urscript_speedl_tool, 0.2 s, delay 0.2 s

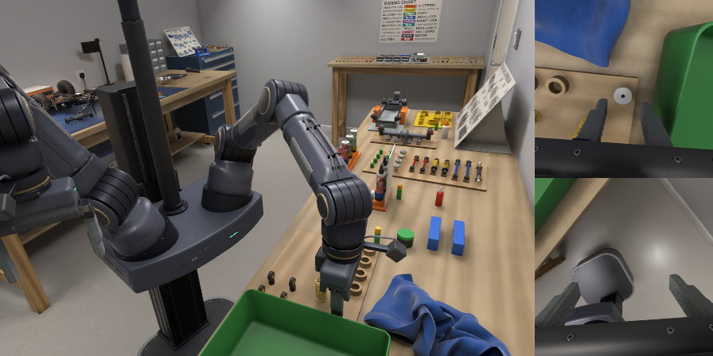R -345 335 426, 1 100 0, -92 1 -40, 110. L 102 521 485, 0 100 0, -43 0 -90, 40. Base. Camera 589, -3 45 89, 100 7 0

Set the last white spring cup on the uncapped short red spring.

speedl(in_tool([0.000, 0.000, 0.000, 0.00, 0.00, 0.00]), a=5) # right
rq_move(0) # right
speedl(in_tool([-0.002, -0.003, 0.076, 0.00, 0.00, 0.00]), a=5) # left
rq_move(163) # left
set_base([0.000, 0.000, 0.00])
